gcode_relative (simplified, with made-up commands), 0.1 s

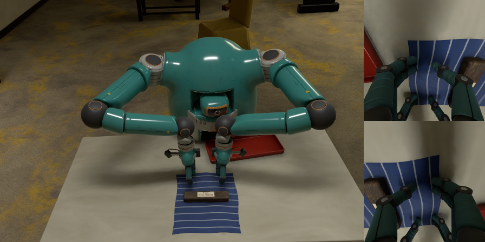R 330 -89 817, -1 4 -100, -100 -1 1, 29, tips 0 -24 145, 12 22 146, -12 23 147. L 328 28 817, 0 -5 -100, 100 1 0, 30, tips 0 24 145, 12 -22 146, -12 -23 146. Base. Camera 1278 -16 1721, -82 -8 -56, -5 100 -6

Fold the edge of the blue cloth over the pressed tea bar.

T1 G91 G1 X0.0 Y0.0 Z1.0 A0.0 B0.0 C0.0 S25.3
T1 M100 (thumb) 0.0 3.2 -0.3
T1 M100 (index) 0.0 -3.7 -0.8
T1 M100 (middle) 0.0 -3.8 -0.1
T2 G91 G1 X0.4 Y-0.1 Z1.0 A0.0 B0.0 C0.0 S25.4
T2 M100 (thumb) 0.0 -3.7 0.4
T2 M100 (index) 0.0 2.9 0.4
T2 M100 (middle) 0.0 4.6 0.1
